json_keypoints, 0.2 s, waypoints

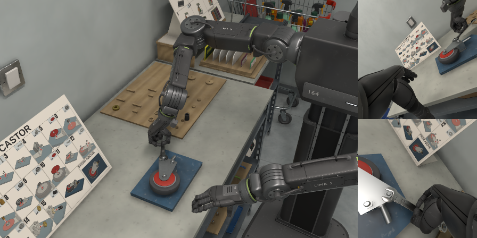R 394 -468 57, -12 27 -96, 43 -85 -29, 0, tips 15 33 88, 15 48 92, 5 37 54, -9 36 48, -18 35 43. L 589 -168 116, 12 -26 -96, -41 87 -29, 81, tips 13 10 103, 18 -89 104, 3 -90 105, -11 -90 102, -24 -88 86. Base. Camera 1202 116 938, -67 -43 -61, -54 84 0
{"right": {"points": [408.1, -499.9, 172.2, 389.4, -459.1, 60.4, 397.9, -476.2, 54.5], "thumb": [14.9, 32.7, 88.1], "index": [15.3, 48.1, 92.0], "middle": [5.4, 37.5, 53.6], "ring": [-8.6, 35.5, 47.8], "little": [-18.4, 35.1, 43.5]}, "left": {"points": [574.3, -136.3, 231.1, 568.6, -124.5, 101.6, 609.4, -211.7, 131.0], "thumb": [12.6, 10.4, 103.3], "index": [17.7, -89.1, 104.2], "middle": [3.3, -89.6, 105.2], "ring": [-10.5, -90.1, 102.1], "little": [-23.7, -87.9, 85.7]}, "base": [0.0, 0.0, 0.000]}

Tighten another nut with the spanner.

{"right": {"points": [403.3, -495.8, 171.8, 386.4, -454.0, 60.2, 394.1, -471.5, 54.2], "thumb": [15.0, 32.3, 88.7], "index": [16.2, 42.7, 89.0], "middle": [5.4, 37.5, 54.2], "ring": [-8.7, 35.8, 48.3], "little": [-18.1, 35.2, 43.5]}, "left": {"points": [573.6, -135.9, 231.4, 568.0, -124.2, 102.0, 608.8, -211.3, 131.4]}}
